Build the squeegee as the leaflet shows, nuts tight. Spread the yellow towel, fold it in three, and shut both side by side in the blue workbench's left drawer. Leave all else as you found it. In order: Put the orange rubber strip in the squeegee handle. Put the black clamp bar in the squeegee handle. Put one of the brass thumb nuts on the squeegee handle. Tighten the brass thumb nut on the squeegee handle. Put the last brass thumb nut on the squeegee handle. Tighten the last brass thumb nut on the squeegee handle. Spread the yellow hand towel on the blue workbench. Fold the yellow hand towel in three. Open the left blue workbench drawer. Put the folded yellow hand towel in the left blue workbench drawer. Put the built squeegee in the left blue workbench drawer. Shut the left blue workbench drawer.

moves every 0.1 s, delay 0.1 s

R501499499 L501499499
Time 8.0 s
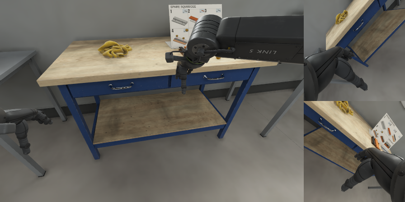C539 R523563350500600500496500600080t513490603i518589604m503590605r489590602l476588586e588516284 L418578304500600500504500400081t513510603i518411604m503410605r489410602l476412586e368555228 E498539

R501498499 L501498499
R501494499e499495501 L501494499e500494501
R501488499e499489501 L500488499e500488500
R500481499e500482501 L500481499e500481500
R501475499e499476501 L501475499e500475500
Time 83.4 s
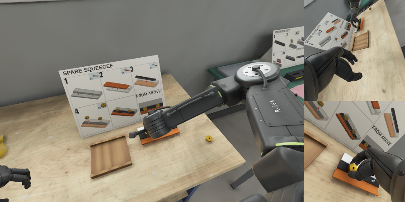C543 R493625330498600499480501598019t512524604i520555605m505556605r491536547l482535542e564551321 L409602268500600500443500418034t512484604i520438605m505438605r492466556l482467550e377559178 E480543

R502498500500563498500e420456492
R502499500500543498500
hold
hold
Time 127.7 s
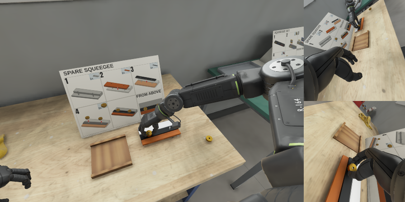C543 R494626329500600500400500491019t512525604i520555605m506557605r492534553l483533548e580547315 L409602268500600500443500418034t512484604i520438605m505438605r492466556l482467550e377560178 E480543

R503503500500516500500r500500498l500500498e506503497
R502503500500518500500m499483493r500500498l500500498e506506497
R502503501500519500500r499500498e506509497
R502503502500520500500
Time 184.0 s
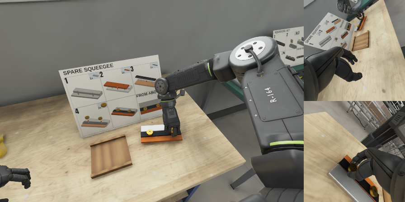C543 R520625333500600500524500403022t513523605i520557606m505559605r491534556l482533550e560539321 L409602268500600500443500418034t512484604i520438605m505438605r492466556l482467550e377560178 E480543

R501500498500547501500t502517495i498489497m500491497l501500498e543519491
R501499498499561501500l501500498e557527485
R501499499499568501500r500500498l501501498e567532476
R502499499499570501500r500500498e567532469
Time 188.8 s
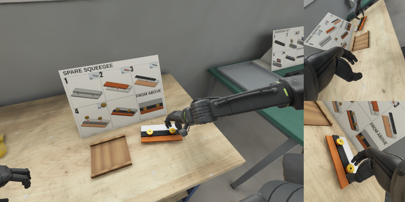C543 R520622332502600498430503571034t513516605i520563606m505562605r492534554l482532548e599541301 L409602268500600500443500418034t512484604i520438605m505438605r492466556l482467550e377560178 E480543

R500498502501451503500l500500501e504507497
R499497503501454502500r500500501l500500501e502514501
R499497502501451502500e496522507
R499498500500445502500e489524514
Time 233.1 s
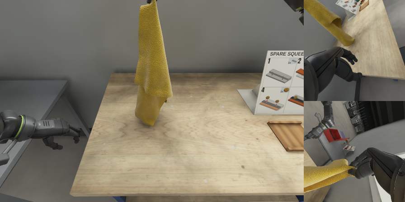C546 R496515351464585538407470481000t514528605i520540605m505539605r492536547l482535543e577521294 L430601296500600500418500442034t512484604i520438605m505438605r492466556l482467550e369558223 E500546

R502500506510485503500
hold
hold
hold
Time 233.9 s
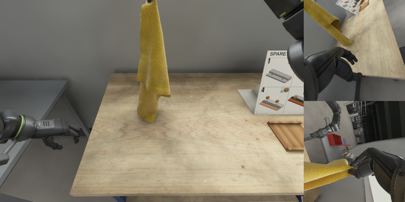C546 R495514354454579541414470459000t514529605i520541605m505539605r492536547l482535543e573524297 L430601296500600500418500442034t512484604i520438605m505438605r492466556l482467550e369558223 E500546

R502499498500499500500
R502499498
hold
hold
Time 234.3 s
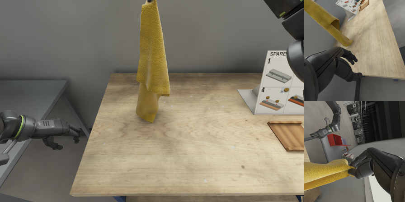C546 R496514354453579540414470459000t514529605i520541605m505539605r492536547l482535543e573524298 L430601296500600500418500442034t512484604i520438605m505438605r492466556l482467550e369558223 E500546

hold
hold
hold
hold
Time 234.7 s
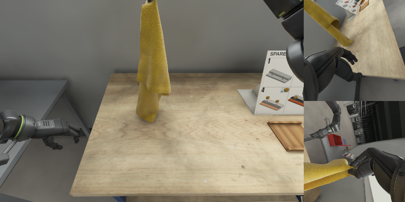C546 R496514354453579540414470458000t514529605i520541605m505539605r492536547l482535543e573524298 L430601296500600500418500442034t512484604i520438605m505438605r492466556l482467550e369558223 E500546

hold
hold
hold
hold
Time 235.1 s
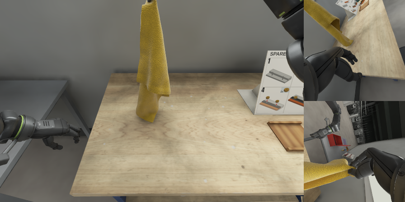C546 R496514354453579540414470458000t514529605i520541605m505539605r492536547l482535543e573524298 L430601296500600500418500442034t512484604i520438605m505438605r492466556l482467550e369558223 E500546

hold
hold
hold
hold
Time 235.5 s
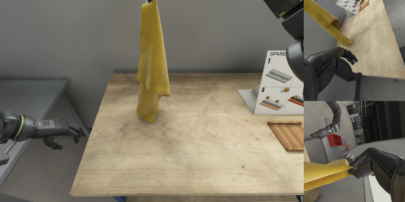C546 R496514354453579540414470458000t514529605i520541605m505539605r492536547l482535543e573524298 L430601296500600500418500442034t512484604i520438605m505438605r492466556l482467550e369558223 E500546

hold
hold
hold
hold
hold
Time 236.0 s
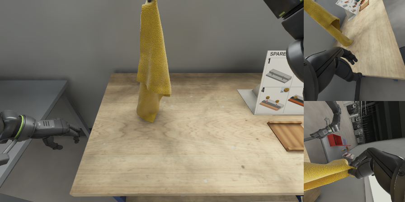C546 R496514354453579540414470458000t514529605i520541605m505539605r492536547l482535543e573524298 L430601296500600500418500442034t512484604i520438605m505438605r492466556l482467550e369558223 E500546

R501502512501502501500
R501506526503505503500
R501510540504507504500
R502515545505508505500
R503528534503507503500e492514507
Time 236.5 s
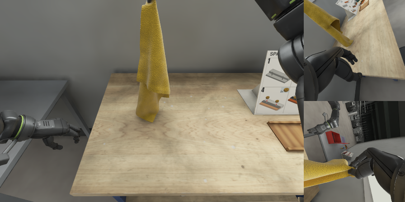C546 R495516361453577544413469461000t514529605i520541605m505539605r492536547l482535543e569526299 L430601296500600500418500442034t512484604i520438605m505438605r492466556l482467550e369558223 E500546

R504541517501506501500e512521504
R506552493499503497500e532526499
R507557473497500495500e542528494
R508560461495498493500e544527490
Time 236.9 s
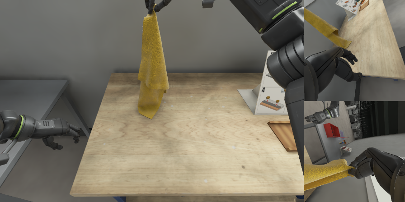C546 R496527369455575548411468467000t514529605i520540605m505539605r492536547l482535543e571531300 L430601296500600500418500442034t512484604i520438605m505438605r492466556l482467550e369558222 E500546

R507560456494498493500e540523488
R506560454493497492500
R506560453493497492500
R507560452493497492500
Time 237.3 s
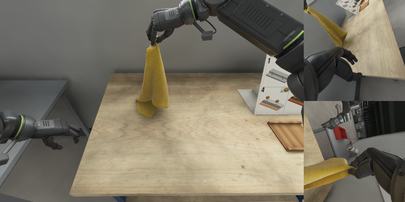C546 R498547356461581543409474467000t514529605i520540605m505539605r492536547l482535543e585539297 L430601296500600500418500442034t512484604i520438605m505438605r492466556l482467550e369558223 E500546

R508558452493497493500e526517486
R509556452493499493500e526513484
R509552453493500493500e522509485
R508549454493502493500
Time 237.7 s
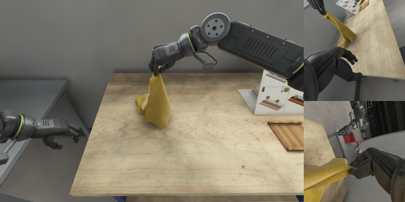C546 R501567341467587537408479467000t514528605i520540605m505539605r492536547l482535543e595545292 L430601296500600500418500442034t512484604i520438605m505438605r492466556l482467550e369558223 E500546

R508547455492503493500
R508545455492504493500
R508545455492505493500
R508544454492505494500
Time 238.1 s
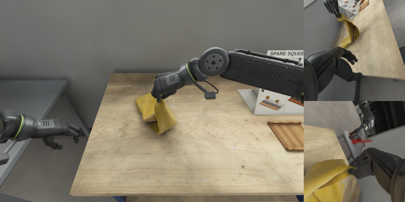C546 R503583326475592531406484471000t514528605i520540605m505539605r492536547l482535543e601548287 L430601296500600500418500442034t512484604i520438605m505438605r492466556l482467550e369558223 E500546

R509543454493505494500e510504490
R509543453493505494500e509505491
R509543453493505493500e508506493
R509543453492505493500e506509495
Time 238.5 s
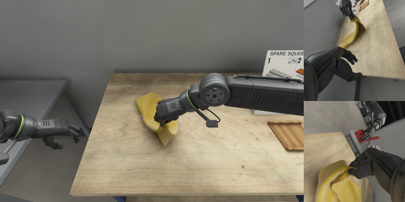C546 R506596314482595525403488477000t514528605i520540605m505539605r492536547l482535543e605549283 L430601296500600500418500442034t512484604i520438605m505438605r492466556l482467550e369558223 E500546

R509542453492505493500
R509542454492505494500
R509542454493505494500
R508540457493505494500
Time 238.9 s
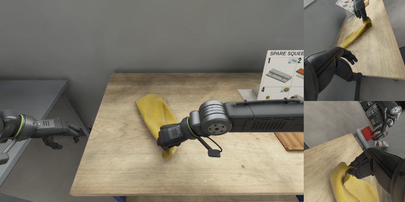C546 R510612297492598517401494485000t514528605i520540605m505539605r492536547l482535543e607553282 L430601296500600500418500442034t512484604i520438605m505438605r492466556l482467550e369558223 E500546

R507535461494504495500
R505523473
R503512485498501498500
hold
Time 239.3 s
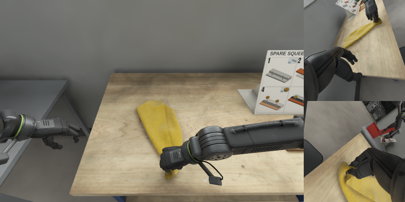C546 R512623285498599511401499489000t514528605i520540605m505539605r492536547l482535543e607561280 L430601296500600500418500442034t512484604i520438605m505438605r492466556l482467550e369558223 E500546

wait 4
R501500500
hold
hold
hold
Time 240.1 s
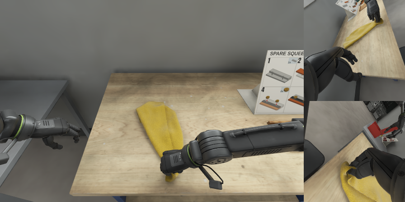C546 R512625283499599510401500490000t514528605i520540605m505539605r492536547l482535543e607562280 L430601296500600500418500442034t512484604i520438605m505438605r492466556l482467550e369558223 E500546

L510502511t500503500i500497500m500497500
L520504523
L532508538m500497500
L540510548
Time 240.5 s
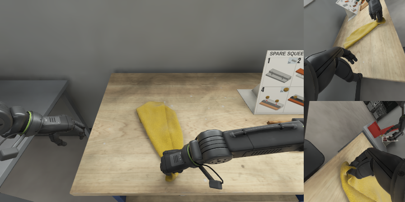C546 R512625283499599510401500490000t514528605i520540605m505539605r492536547l482535543e608562281 L433601301500600500418500442038t512486604i520435605m505435605r492466556l482467550e369556229 E500546

L545512554
L548512555501500499500e528472584
L549512555e535478580
L550512555e540484574
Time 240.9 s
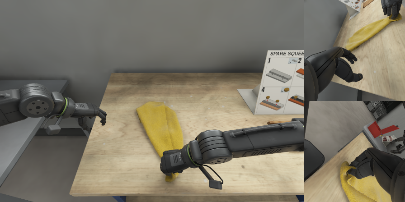C546 R512625283499599510401500490000t514528605i520540605m505539605r492536547l482535543e607562280 L447606318500600499418499442040t512487604i520435605m505434605r492466556l482467550e373546254 E500546

L550513555e546490569
L550513556
L550512556502499499500
L550511556
